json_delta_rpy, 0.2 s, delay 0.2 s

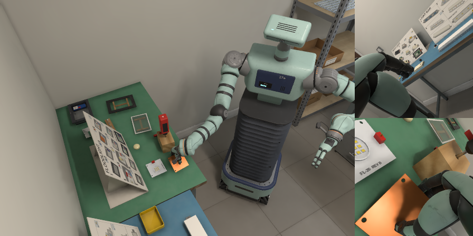R 591 -353 24, 5 8 -100, -55 -83 -9, 30, tips 12 16 105, 18 63 105, 4 55 104. L 463 267 180, 44 -13 -89, -86 23 -46, 81, tips 13 10 103, 18 -89 104, 3 -89 105. Base. Camera 1317 21 1165, -63 -31 -71, -41 91 -4

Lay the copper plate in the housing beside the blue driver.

{"right": {"position": {"x": 0.0, "y": -0.5, "z": 2.7}, "rotation": {"roll": 1.5, "pitch": -0.8, "yaw": 0.0}, "grip": 0.19, "thumb": {"thumb_x": 0.0, "thumb_y": 3.5, "thumb_z": -0.5}, "index": {"index_x": -0.1, "index_y": -3.5, "index_z": -0.5}, "middle": {"middle_x": 0.0, "middle_y": -3.0, "middle_z": -0.4}}}
